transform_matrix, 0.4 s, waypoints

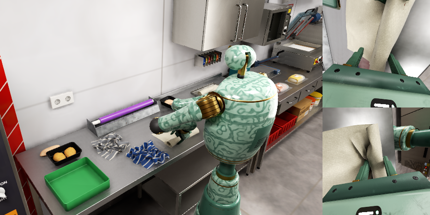R 375 -35 33, -56 0 -83, -83 0 56, 40. L 375 87 35, 54 0 -84, -84 -1 -54, 71. Base. Camera -668 1193 1105, 64 -59 -48, -67 -74 3
right matrix: 0.001 -0.826 -0.564 0.375 -1.000 -0.002 0.000 -0.035 -0.001 0.564 -0.826 0.033; gripper: 0.040
left matrix: 0.006 -0.839 0.544 0.375 -1.000 -0.006 0.003 0.087 0.001 -0.544 -0.839 0.035; gripper: 0.071
base: 0.000 0.000 0.000

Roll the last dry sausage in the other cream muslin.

right matrix: 0.004 -0.825 -0.566 0.375 -1.000 -0.005 0.001 -0.035 -0.004 0.566 -0.825 0.033; gripper: 0.038
left matrix: 0.007 -0.837 0.547 0.370 -1.000 -0.005 0.005 0.087 -0.001 -0.547 -0.837 0.031; gripper: 0.065
